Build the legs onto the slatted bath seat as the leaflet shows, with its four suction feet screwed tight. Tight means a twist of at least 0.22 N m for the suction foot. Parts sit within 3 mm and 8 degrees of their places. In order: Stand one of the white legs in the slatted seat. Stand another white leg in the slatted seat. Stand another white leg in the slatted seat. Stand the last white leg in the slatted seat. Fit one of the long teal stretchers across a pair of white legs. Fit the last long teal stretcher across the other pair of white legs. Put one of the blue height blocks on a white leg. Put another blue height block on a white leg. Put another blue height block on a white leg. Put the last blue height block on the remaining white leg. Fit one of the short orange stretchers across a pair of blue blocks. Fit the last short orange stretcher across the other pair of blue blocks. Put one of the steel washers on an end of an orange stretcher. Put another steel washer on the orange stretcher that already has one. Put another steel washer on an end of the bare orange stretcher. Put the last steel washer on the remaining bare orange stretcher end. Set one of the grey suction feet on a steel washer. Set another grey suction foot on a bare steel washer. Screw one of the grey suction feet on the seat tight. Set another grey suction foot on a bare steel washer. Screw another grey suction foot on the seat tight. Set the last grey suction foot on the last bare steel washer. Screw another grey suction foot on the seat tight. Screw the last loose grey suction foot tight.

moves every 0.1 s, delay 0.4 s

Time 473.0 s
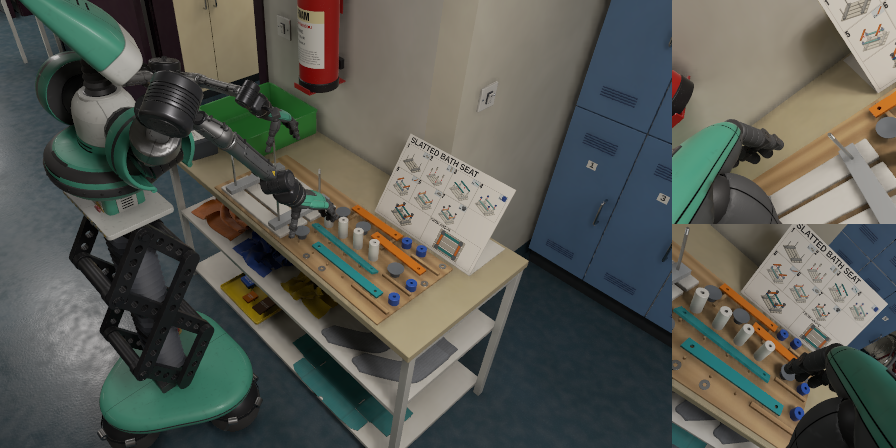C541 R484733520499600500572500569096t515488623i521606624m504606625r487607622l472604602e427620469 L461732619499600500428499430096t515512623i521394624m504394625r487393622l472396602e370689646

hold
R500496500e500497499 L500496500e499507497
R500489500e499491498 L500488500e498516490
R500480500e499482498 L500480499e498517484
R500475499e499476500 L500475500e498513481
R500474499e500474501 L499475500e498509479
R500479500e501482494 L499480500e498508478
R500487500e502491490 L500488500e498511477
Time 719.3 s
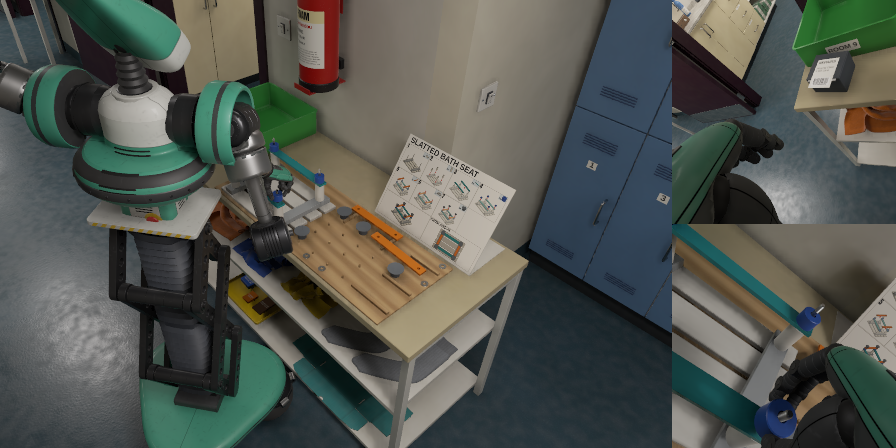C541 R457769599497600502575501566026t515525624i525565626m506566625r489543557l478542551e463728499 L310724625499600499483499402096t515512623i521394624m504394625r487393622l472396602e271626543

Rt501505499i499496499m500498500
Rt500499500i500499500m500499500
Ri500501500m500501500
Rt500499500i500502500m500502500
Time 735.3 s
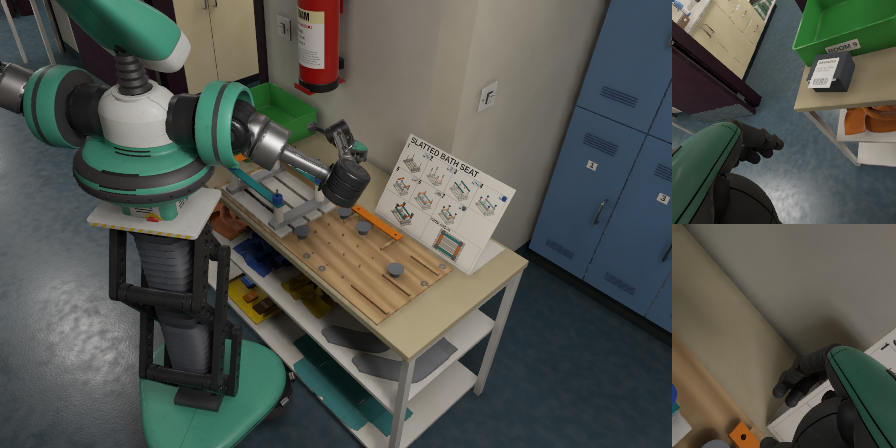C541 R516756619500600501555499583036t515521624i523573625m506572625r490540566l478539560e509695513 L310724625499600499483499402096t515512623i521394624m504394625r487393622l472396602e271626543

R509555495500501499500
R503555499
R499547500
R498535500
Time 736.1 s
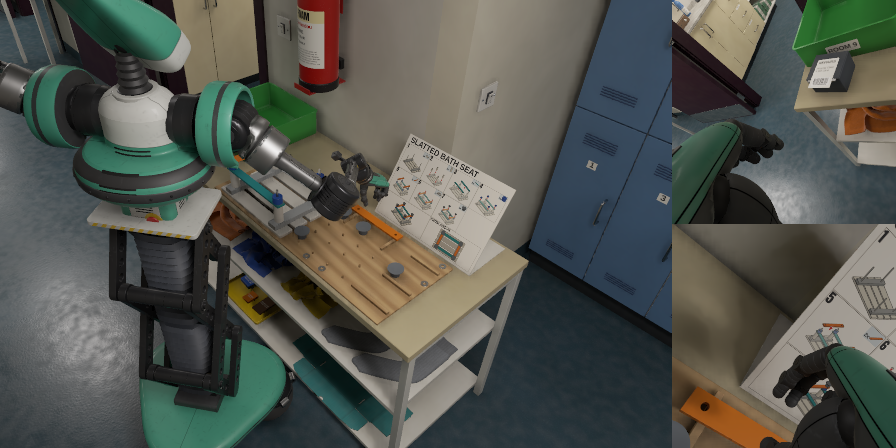C541 R533783610500600500575500566036t515521624i523573625m506572625r490540566l478539560e501706514 L311724625499600499483499402096t515512623i521394624m504394625r487393622l472396602e271626543

R499507501
R499514501500500501500
R499520501
R499521501
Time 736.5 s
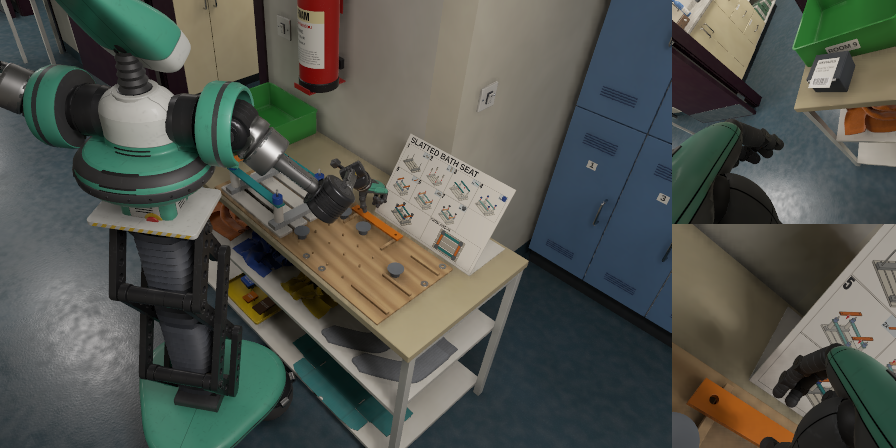C541 R533788610501600500575499567036t515521624i523573625m506572625r490540566l478539560e499709515 L310724625499600499483499402096t515512623i521394624m504394625r487393622l472396602e271626543

R499518500
R500513499e497502506
R500506500
hold
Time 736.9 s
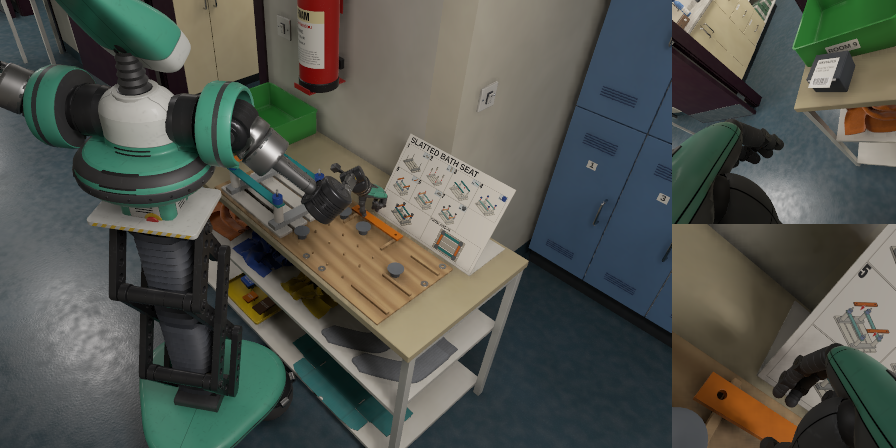C541 R533795610500600500575500567036t515521624i523573625m506572625r490540566l478539560e496712518 L310724625499600499483499401096t515512623i521394624m504394625r487393622l472396602e271626543

hold
Rt500503500i500498500m500497500
Rt500508500i500492500m500492500
Rt500511500i500488500m500489500
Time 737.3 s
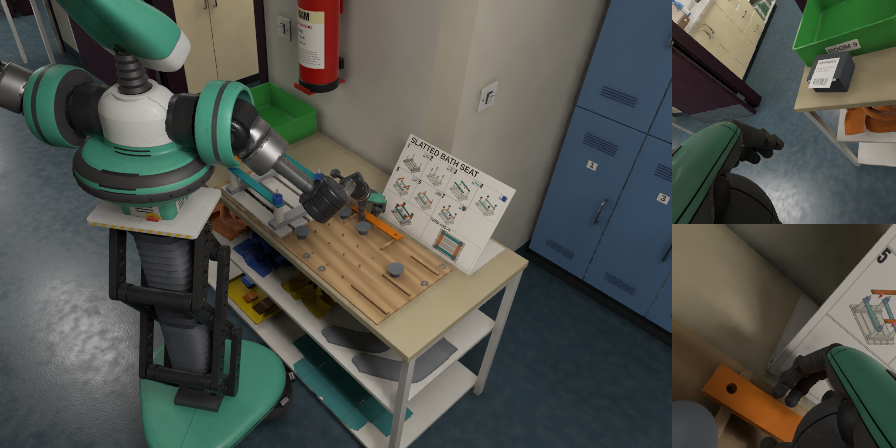C541 R533799610500600501575500567036t515521624i523573625m506572625r490540566l478539560e495713519 L310724625499600499483499402096t515512623i521394624m504394625r487393622l472396602e271626543

Rt500505499i500498499m500498499r500500499l501500499
Rt501512496i499498498m500496497r500500497l501500497
Rt502520493i499495497m500494496
R500499500i499492498m500492497r500500497l501500497
R500491500t501517495i499491498m500490497r500500497l501500497
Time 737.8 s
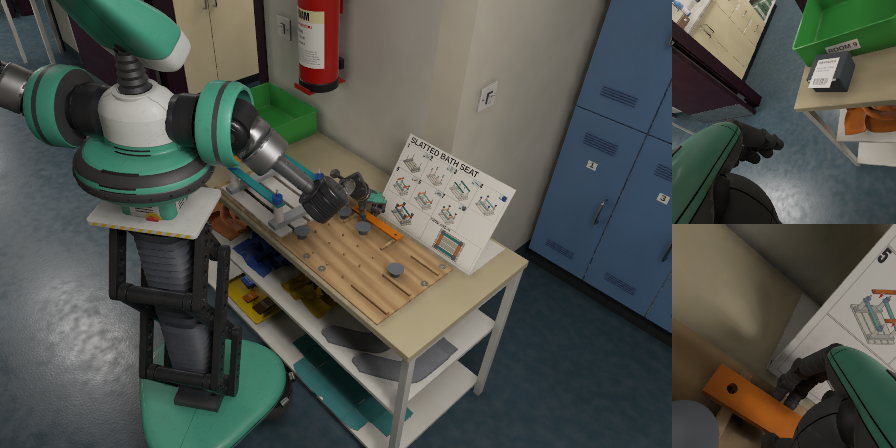C541 R533798610500600501575500567026t515525625i524566626m506566626r490540566l478539560e496713519 L310724625499600499483499402096t515512623i521394624m504394625r487393622l472396602e271626543

R501482500i499490498
R501474500r500500497l500500498
R500474501i499491498m499490496r500500497l500500498
R500482500
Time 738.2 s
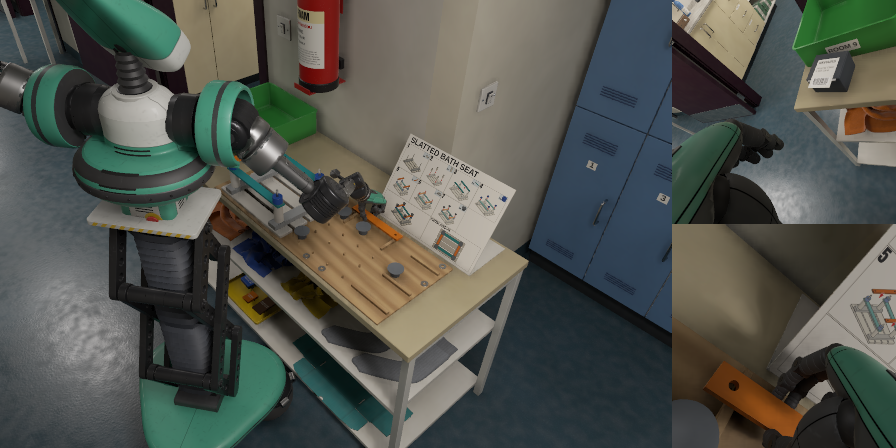C541 R533798610500600500575500567025t515528623i523568625m507568625r490540563l479539557e496712519 L311724625499600499483499402096t515512623i521394624m504394625r487393622l472396602e271626543

Rr500501497l500501498
hold
hold
R494497500500496500500r500501499l500501499
